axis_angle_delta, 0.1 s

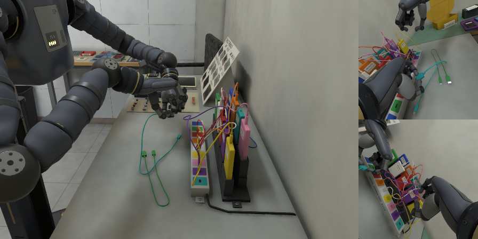R 474 -76 948, 51 -2 -86, 72 55 42, 14, tips 17 26 106, 17 68 108, 6 43 75, -10 40 66, -21 39 59. L 431 81 853, -14 -31 -94, -51 84 -20, 4, tips 18 -33 107, 18 -59 108, 6 -45 62, -10 -43 56, -22 -42 51. Base. Camera 517 -775 1265, -5 90 -44, 100 6 1

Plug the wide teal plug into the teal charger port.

right position: -1.2 2.1 0.2; rotation: -0.39 -0.17 0.91 10.3; thumb: 0.0 0.0 0.0; middle: 0.0 0.0 0.0; little: -0.1 0.0 0.0
left position: 0.4 -3.1 0.7; rotation: -0.92 0.39 -0.07 16.4; gripper: 0.0; thumb: 0.2 -1.9 -1.1; index: 0.4 1.7 -1.0; middle: 0.0 0.1 0.1; ring: 0.0 0.0 0.0; little: 0.0 0.0 0.0
base: 0.0 0.0 0.0
